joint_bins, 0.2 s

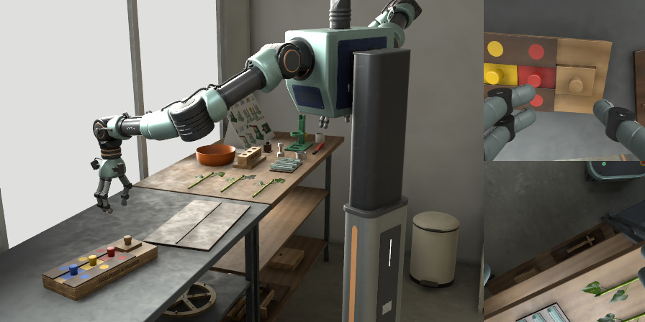R joints -28 119 129 -87 50 135, 366 -365 294, 0 0 -100, 0 100 0, 126, tips 0 -75 146, 12 74 147, -12 74 147. L joints -4 67 78 68 -82 95, 386 623 185, -2 1 -100, 27 -96 -2, 49, tips 0 34 145, 12 -33 147, -12 -33 147. Torso joints 855. Base. Camera -1079 1358 770, 73 -62 -27, -65 -76 -2

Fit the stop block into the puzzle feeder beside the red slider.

done
